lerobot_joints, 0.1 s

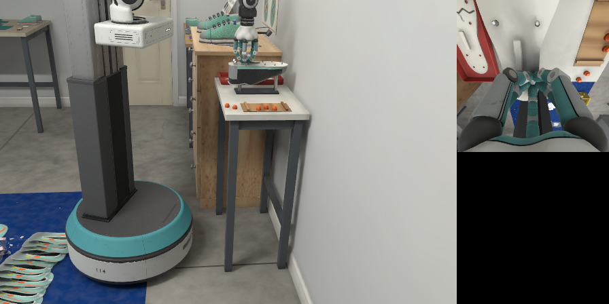R joints -28 30 113 0 36 151, 496 237 972, 1 0 -100, -55 -83 0, 9, tips 0 -13 146, 12 -4 145, 7 10 144, -8 10 145, -12 -4 145. Torso joints 772. Camera 830 -1531 1379, -20 88 -43, 97 23 3
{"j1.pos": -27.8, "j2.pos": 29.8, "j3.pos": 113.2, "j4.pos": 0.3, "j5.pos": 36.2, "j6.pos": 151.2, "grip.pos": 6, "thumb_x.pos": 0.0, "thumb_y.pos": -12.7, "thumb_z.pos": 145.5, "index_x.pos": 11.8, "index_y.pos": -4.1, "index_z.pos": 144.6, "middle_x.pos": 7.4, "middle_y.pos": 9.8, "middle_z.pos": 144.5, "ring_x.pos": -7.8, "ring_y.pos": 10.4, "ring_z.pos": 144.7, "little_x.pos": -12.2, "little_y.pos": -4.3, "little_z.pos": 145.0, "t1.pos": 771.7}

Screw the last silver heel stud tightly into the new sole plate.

{"j1.pos": -27.8, "j2.pos": 29.9, "j3.pos": 112.9, "j4.pos": 0.4, "j5.pos": 37.0, "j6.pos": 164.6, "grip.pos": 4, "thumb_x.pos": 0.0, "thumb_y.pos": -11.7, "thumb_z.pos": 145.5, "index_x.pos": 10.8, "index_y.pos": -4.1, "index_z.pos": 144.6, "middle_x.pos": 6.4, "middle_y.pos": 9.8, "middle_z.pos": 144.5, "ring_x.pos": -7.8, "ring_y.pos": 9.4, "ring_z.pos": 144.7, "little_x.pos": -11.2, "little_y.pos": -4.3, "little_z.pos": 145.0, "t1.pos": 771.5}
